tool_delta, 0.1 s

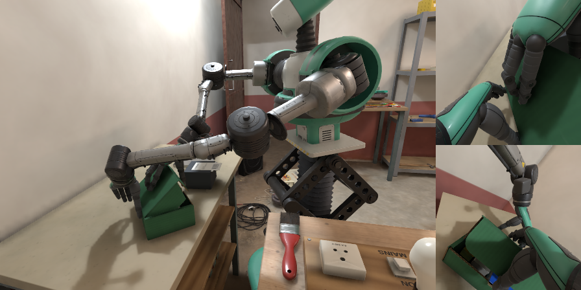R -185 353 694, -17 98 -12, -82 -21 -53, 96, tips 14 -9 124, 21 106 124, 4 106 126, -13 107 122, -27 103 103. L -283 396 652, 7 100 4, 47 1 -88, 96, tips 14 12 123, 21 -105 124, 4 -106 125, -12 -107 122, -28 -104 102. Base. Camera 456, -2 31 95, 100 6 0

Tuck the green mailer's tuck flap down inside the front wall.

R502484480496500500489t498515503i500500500m500500500r500500500l500501499 L503499502499500500500t510501500i504499500m500500500r500500500l500499500 B500500500
